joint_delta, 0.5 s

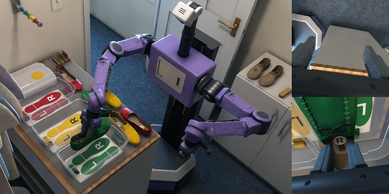R joints 109 2 67 49 -49 -86 69, 683 -20 970, 33 0 -94, -1 100 0, 28. L joints 155 80 38 115 -36 -120 -18, 419 380 979, 0 0 -100, 100 0 0, 94. Torso joints 672. Base. Camera 1215 729 2204, -54 -43 -72, -71 70 11

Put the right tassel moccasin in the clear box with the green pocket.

R478478483476486529496512 L500501500500500500499500 B500500500
